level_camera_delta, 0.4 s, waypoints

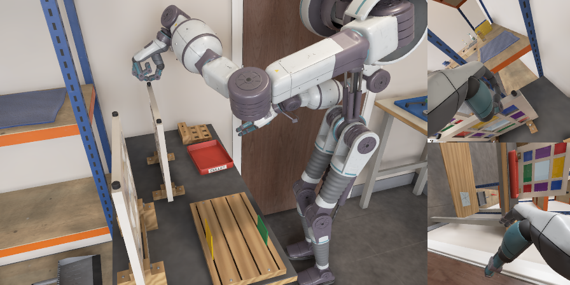R 159 793 1412, -45 68 57, -78 1 -62, 119, tips 21 -14 152, 30 130 154, 6 130 154. L -266 430 1149, -5 100 -1, 96 5 27, 0, tips 24 -49 132, 30 -65 134, 9 -57 74. Base. Camera 774, -2 53 85, 100 4 0

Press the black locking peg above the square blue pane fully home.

R501501500500500500500t500500500i500500500m500500500 L491512536500500500501t502487492i501512492m500503509 B500500500
